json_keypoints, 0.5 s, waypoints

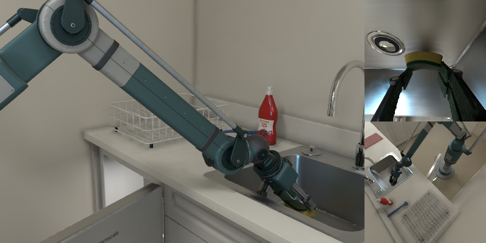R 1206 -206 807, 70 -4 -71, 5 100 0, 73. Camera 127 -1011 1406, 58 78 -25, 80 -60 0
{"arm": {"points": [1122.1, -201.8, 892.4, 1203.9, -252.6, 807.1, 1208.6, -160.1, 806.8]}}

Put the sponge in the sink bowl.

{"arm": {"points": [1123.3, -201.4, 871.7, 1204.3, -251.9, 785.5, 1208.9, -159.9, 785.2]}}
